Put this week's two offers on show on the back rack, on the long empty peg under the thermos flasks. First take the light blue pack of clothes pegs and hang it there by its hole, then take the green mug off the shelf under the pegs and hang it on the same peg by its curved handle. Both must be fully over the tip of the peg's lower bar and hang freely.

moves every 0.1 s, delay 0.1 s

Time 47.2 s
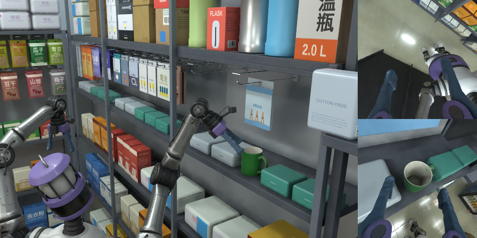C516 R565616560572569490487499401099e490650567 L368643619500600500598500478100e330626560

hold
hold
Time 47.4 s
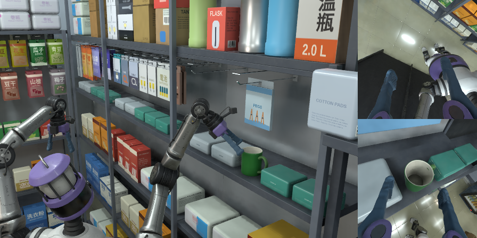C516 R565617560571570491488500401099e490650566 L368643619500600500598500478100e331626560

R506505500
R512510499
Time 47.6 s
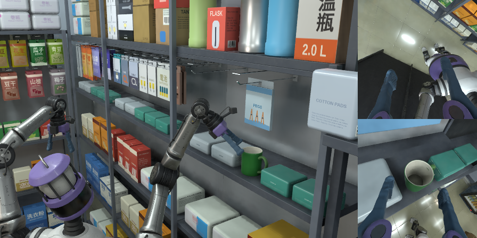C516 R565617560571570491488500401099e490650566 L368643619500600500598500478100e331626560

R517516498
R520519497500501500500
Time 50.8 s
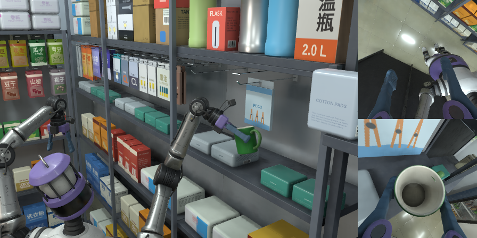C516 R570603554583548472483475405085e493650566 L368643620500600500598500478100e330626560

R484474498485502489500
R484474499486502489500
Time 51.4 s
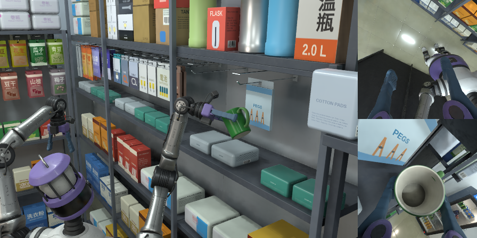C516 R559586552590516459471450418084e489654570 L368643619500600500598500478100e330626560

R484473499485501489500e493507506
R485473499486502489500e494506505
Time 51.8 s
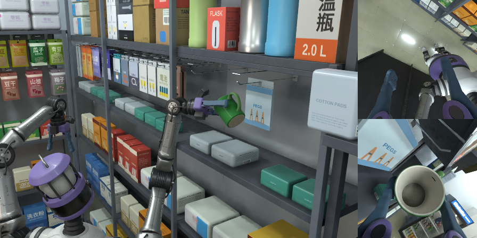C516 R552574552589492456461439431084e486657573 L368643620500600500598500478100e330626560

R500473503490501493500
R505479503494500495500
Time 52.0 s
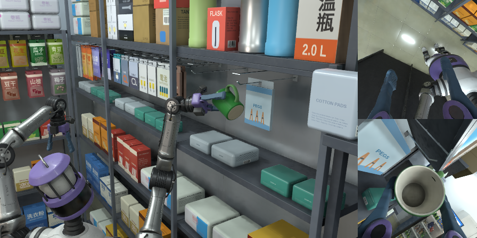C516 R551568553588483456456435437084e487656572 L368643619500600500598500478100e330626560

R504488502497500497500
hold
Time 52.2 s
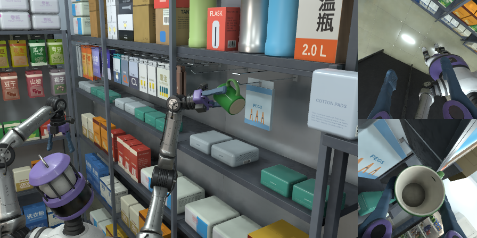C516 R553564554588478457454434440084e489654570 L368643619500600500598500478100e330626560

hold
hold
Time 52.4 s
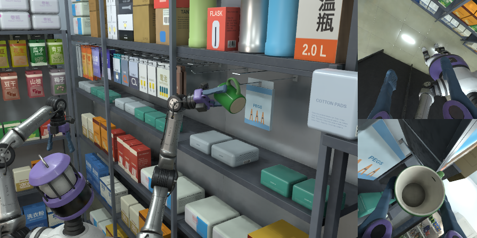C516 R553564554588478457454434440084e489654570 L368643619500600500598500478100e330626560

hold
R506500503
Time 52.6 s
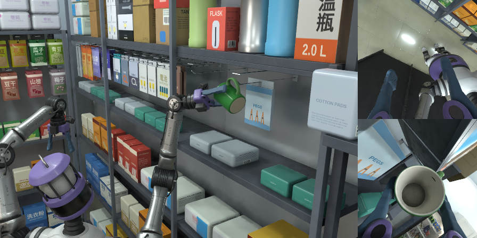C516 R553564554588478457454434440084e489654570 L368643620500600500598500478100e330626560

R512501507499500499500
R515502509
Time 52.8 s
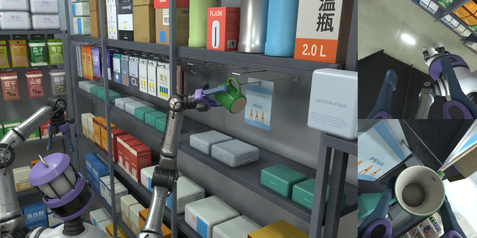C516 R554564555588478457454435440084e489654570 L368643619500600500598500478100e330626560

R515504509
R513505508
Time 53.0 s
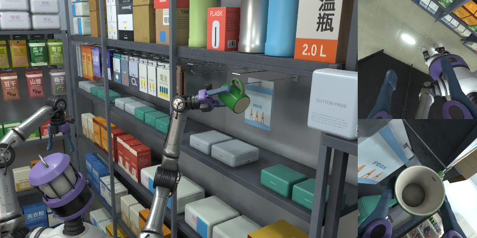C516 R559565557587477457453434440084e492655570 L369643620500600500598500478100e330626560

R512506508
R513505508
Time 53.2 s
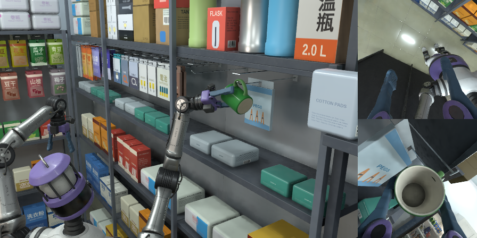C516 R561566559587477457454434441084e494656570 L368643619500600500598500478100e330626560

R514503509
R513503508
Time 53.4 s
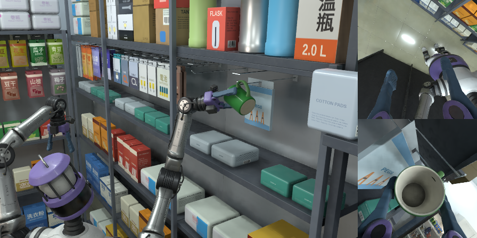C516 R565567561587477457453434441084e496656570 L368643620500600500598500478100e330626560

R510503506
R505502504
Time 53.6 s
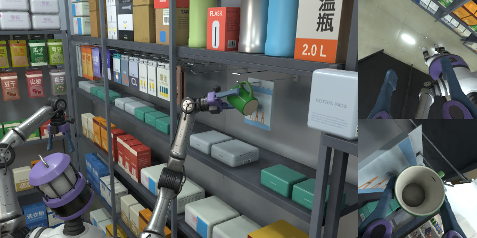C516 R567568563587477457453435441084e497656570 L368643619500600500598500478100e330626560

hold
R501501501500500500500
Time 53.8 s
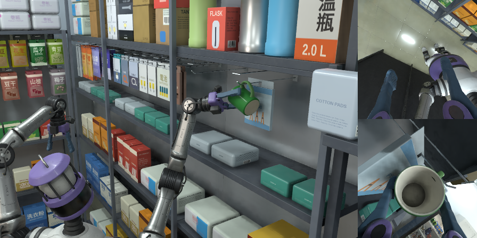C516 R567568563587477457453435441084e497656570 L368643619500600500598500478100e330626560

hold
hold
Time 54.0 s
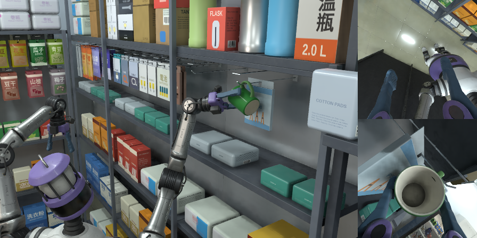C516 R567568563587476457453435441084e497656570 L368643619500600500598500478100e330626560

R501501501500500500514
R501501501500500500513
hold
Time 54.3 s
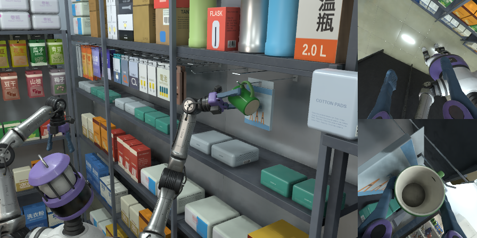C516 R567568563587476457453435441087e498657570 L368643619500600500598500478100e330626560

hold
R498500500
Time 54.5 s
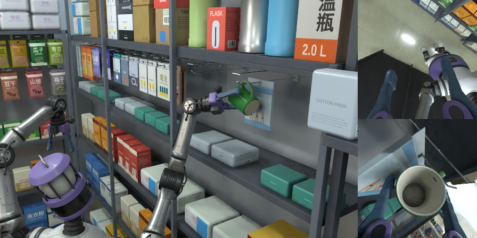C516 R568568563587476457453435441098e498657570 L368643620500600500598500478100e330626560

R492502503
R485505507
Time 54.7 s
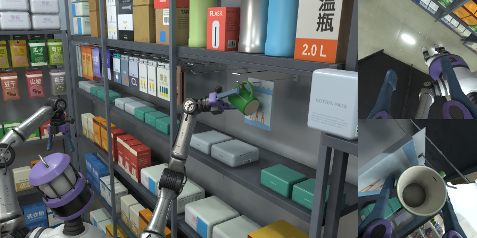C516 R567569563587476457453435441098e498657570 L368643619500600500598500478100e330626560

R478507511
R473508511
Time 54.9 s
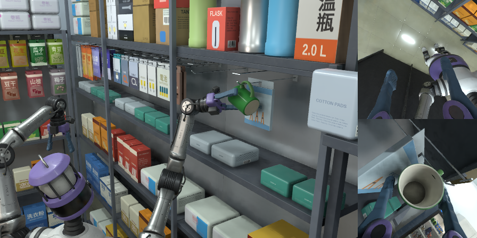C516 R564570565587476457453435441098e496658571 L368643619500600500598500478100e330626560

R468511508e479514513
R464513504
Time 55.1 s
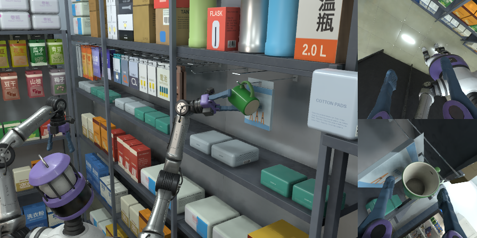C516 R557572567587476457453435441098e490663575 L368643620500600500598500478100e330626560

R462515503
R464514502
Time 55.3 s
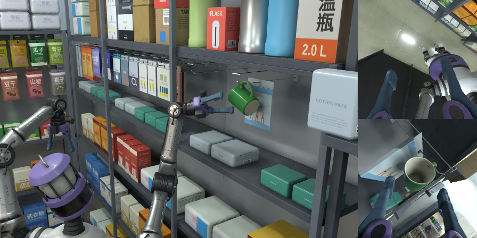C516 R551574568587476457453435440098e487665577 L368643619500600500598500478100e330626560

R472511501
R482507500
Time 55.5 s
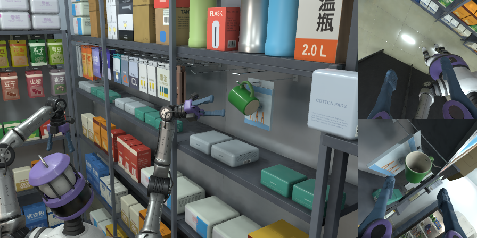C516 R542577568587476457453435441098e483669579 L368643620500600500598500478100e330626560

R491503499
hold
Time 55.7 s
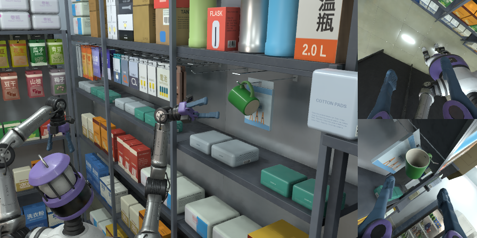C516 R537579568587476457453435441098e480671580 L368643619500600500598500478100e330626560

hold
hold
